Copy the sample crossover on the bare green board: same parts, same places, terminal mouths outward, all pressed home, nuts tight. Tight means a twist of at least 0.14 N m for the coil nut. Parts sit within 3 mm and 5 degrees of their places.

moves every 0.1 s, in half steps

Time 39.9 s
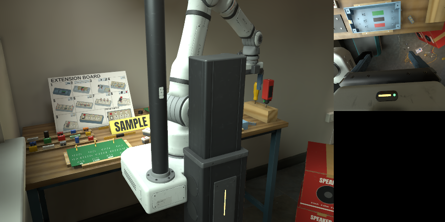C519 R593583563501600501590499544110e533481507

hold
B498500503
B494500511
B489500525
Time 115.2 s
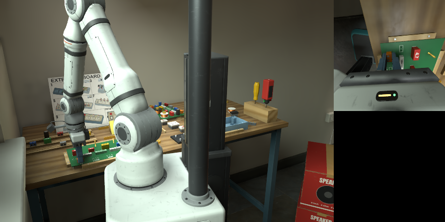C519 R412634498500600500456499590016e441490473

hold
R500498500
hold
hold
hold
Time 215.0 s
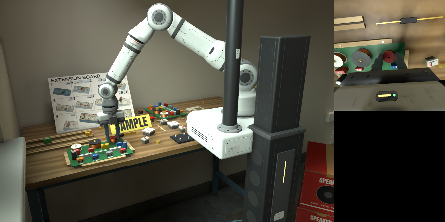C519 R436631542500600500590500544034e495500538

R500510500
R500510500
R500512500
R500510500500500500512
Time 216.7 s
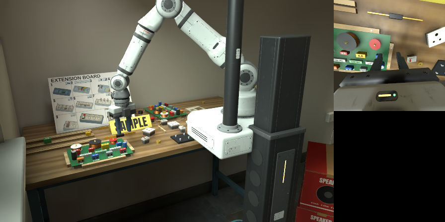C519 R452623543500600500576500565036e504489538

R606498510500458500500
R606500510499458498500
R606502510499460498500
R602504512500460500500
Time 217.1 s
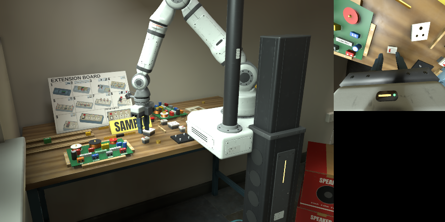C519 R474623545500600500553500584035e513481540

R592512511500464500500
R574522508500468500500
R545536504501476497500
R521542502501484497500
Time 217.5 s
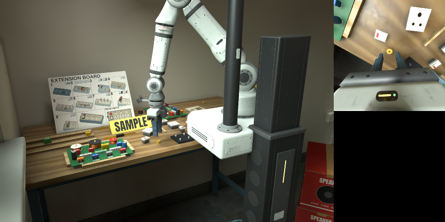C519 R487629547500600500535500594035e514480542

R506534500500492500500
R500520500500496500500
R500510500
hold
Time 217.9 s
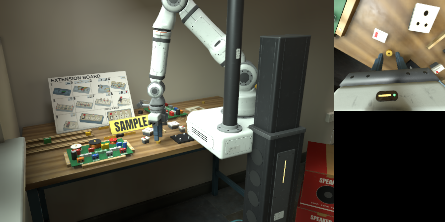C519 R487633547500600500532500595035e510484543

R500502500
hold
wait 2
R498510501
R498518501
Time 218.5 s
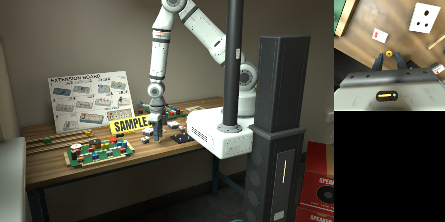C519 R487634547500600500532500595035e509485543

R498522501
R498516501
R500510500
R500502500498502501500
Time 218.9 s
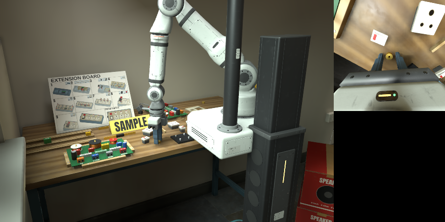C519 R487637547500600500532500595035e506488544

hold
R502500499500500500465
hold
R499500498
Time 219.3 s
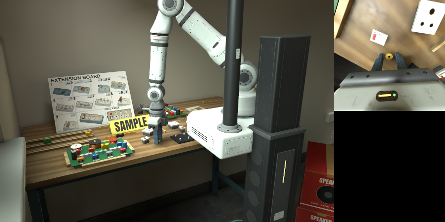C519 R487637547500600500532500595030e506488544

hold
hold
hold
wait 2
R500488500
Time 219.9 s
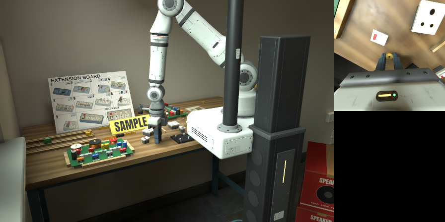C519 R487637547500600500532500595020e506488544

R500472500
R500452500500498500500
R498438501500494500500
R480440498500482500500
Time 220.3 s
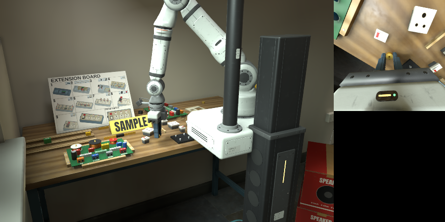C519 R487628547500600500531500595020e513481542

R461454496500466500500
R431474493499450498500
R405486490499440498500
R393496488500436500500
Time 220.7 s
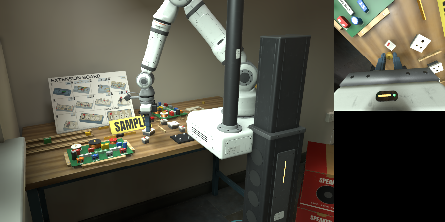C519 R474622546501600500498500600020e514480540

R391500486499434503500
R391500488498434501500
R391500488498436501500
R402504489501442502500
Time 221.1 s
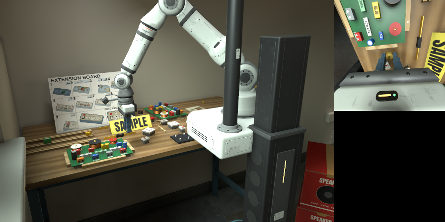C519 R451622543501600499453501588020e505488538

R415508491501448502500
R437514493501462502500
R456518495498474501500
R480518498
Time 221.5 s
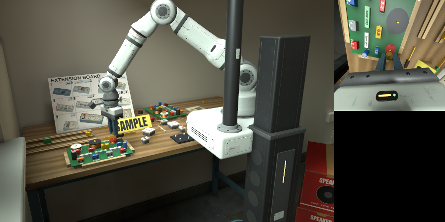C519 R437624541501600500429501571020e498496537

R494514500500496500500
R500510500
hold
R500502500
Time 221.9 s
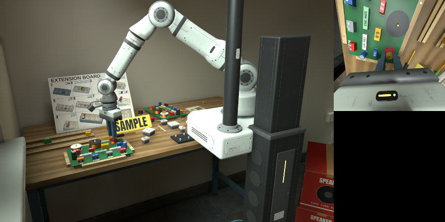C519 R436627541501600500428501569020e497498537

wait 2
R502500499
hold
R500500500
hold
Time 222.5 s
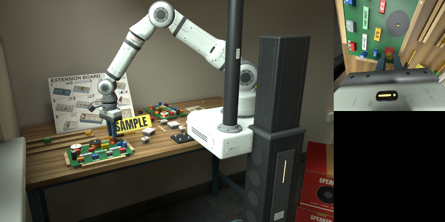C519 R436627541501600500428501569020e496498537

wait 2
R502500499
R502502499
R502506499
R502510499
R500512500
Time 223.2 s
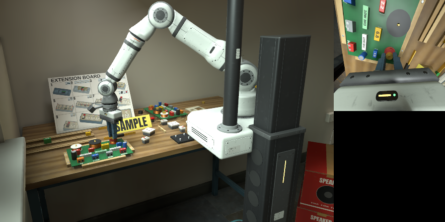C519 R436628541501600500428501569020e496499537

R500512500
R500510500
R500500500
hold
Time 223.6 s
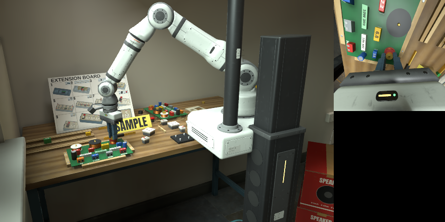C519 R436629541501600500428501569020e496499537

hold
hold
hold
hold
R500500500500518500500
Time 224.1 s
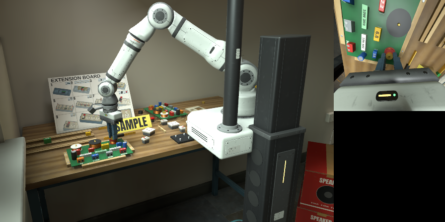C519 R436629541501600500429501570020e496499537

R500500500501554502500
R500502500501582502500
R500502500500594500500
R500502500502596499500
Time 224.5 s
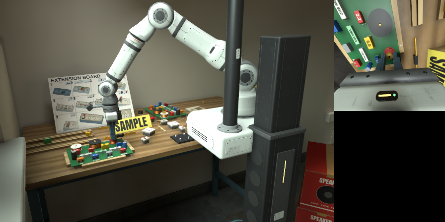C519 R436629541500600499479501598020e496499538

R500502500502596499500
R500502500500596500500
R500502500500596500500
R500502500502596499500
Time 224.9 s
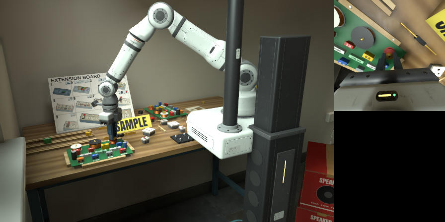C519 R436629541500600500546500589020e496499538

R500502500502596499500
R500502500502596499500
R500502500500596500500
R500502500500596500500
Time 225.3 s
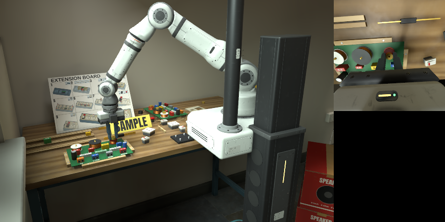C519 R436629541500600500589500546020e496499538

R500502500502596499500
R500500500502594499500
R500502500502594499500
R500502500502596499500
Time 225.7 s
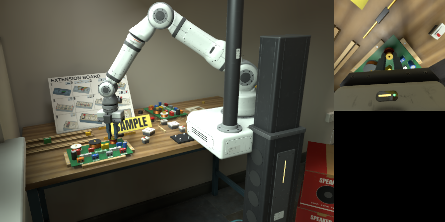C519 R436629541500600500596500472020e496499537

R500502500502596499500
R498502501500596500500
R498502501501596502500
R498500501503596501500
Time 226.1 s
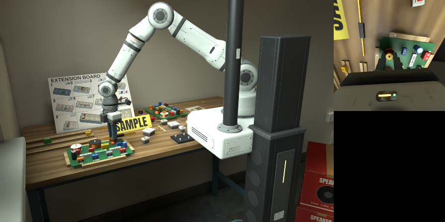C519 R436629541500600500556500417020e496499537

R500502500502594499510
R500502500500566500508
hold
hold
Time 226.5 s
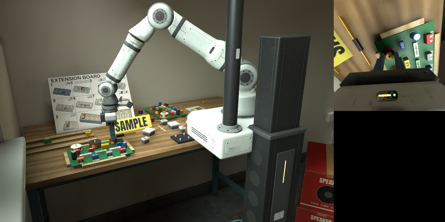C519 R436629542500600500521500402028e496499538

R500498500
hold
hold
hold
R500500500500456500500
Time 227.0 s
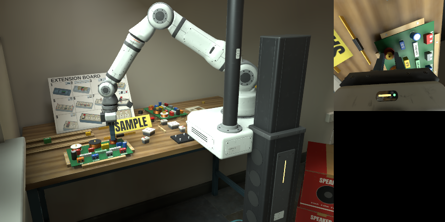C519 R436629542500600500524500403028e496499537

R500500500500410500500
R500500500500388500500
R500498500500386500500
R500498500498386501500
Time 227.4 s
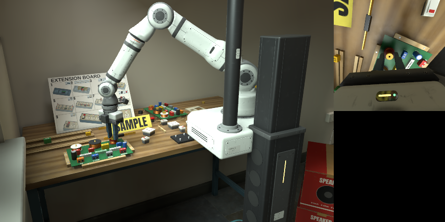C519 R436629541500600501586501449028e496499537

R500500500498386501500
R500500500500386500500
R500500500500384500500
R500498500499384498500
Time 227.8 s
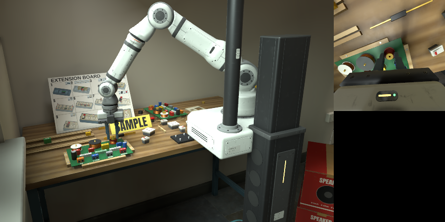C519 R436629541499600500596501529028e496499537

R500500500499386498500
R500500500498386501500
R502500499498386501500
R502498499500386500500
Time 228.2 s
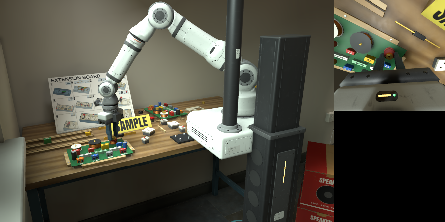C519 R436629542499600500544500590028e496499538

R500498500500386500500
R500500500499386498500
R500500500499386498500
R500500500498386501500
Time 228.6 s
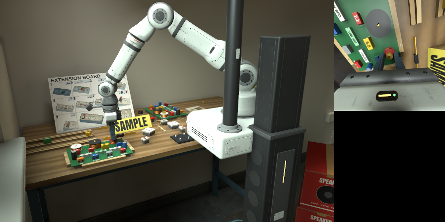C519 R436629541500600500465500594028e496499537

R500498500498386501500
R500498500500386500500
R500500500500386500500
R500500500498386501500
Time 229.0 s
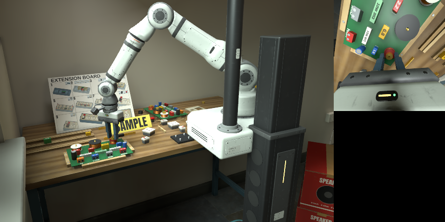C519 R436629541500600500407500538028e496499537

R500500500498386501500
R500500500500386500500
R500500500500386500500
R500498500500386500500
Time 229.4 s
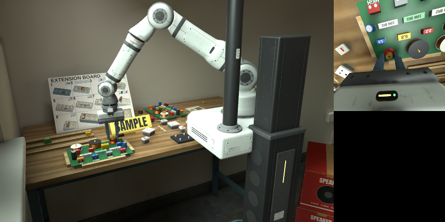C519 R436629541500600500409500458028e496499537

R500498500498386501500
R500500500498386501500
R500500500500392500500
R500500500500430500500
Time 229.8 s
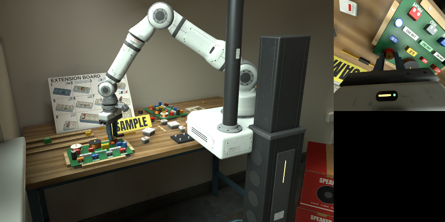C519 R436629541500600500465500406028e496499537

hold
hold
R501500502500500500472
hold
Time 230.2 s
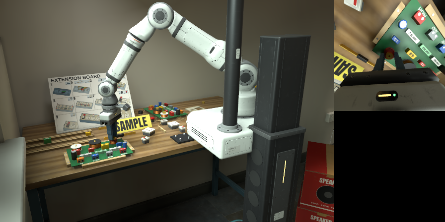C519 R436629542500600500469500405023e496499537

hold
hold
hold
hold
R500500500500546500500
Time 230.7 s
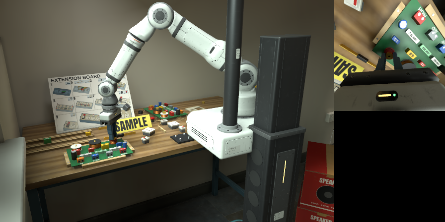C519 R436629542500600500467500406020e496499537

R500500500500592500500
R500500500502614499500
R500500500502614499500
R500500500502614499500
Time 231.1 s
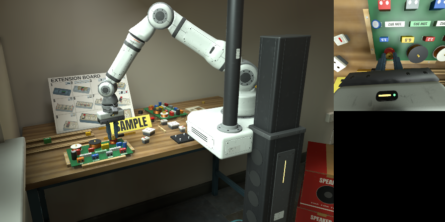C519 R436629542500600500414500449020e496499537

R500500500502614499500
R499500498502614499500
R499500498502614499500
R499500498500614500500
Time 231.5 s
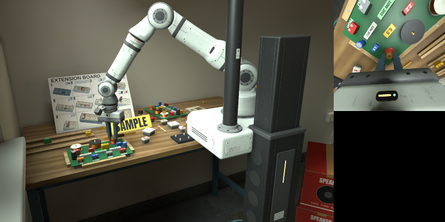C519 R436629542500600500408500538020e496499537

R499500498500614500500
R500500500500614500500
R500500500502614499500
R498500501502614499500
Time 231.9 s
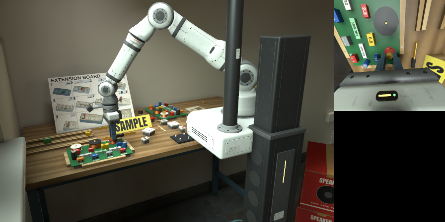C519 R436629541500600500465501594020e496499538

R498500501503614501500
R498500501503614501500
R498500501503614501500
R498500501500614500500
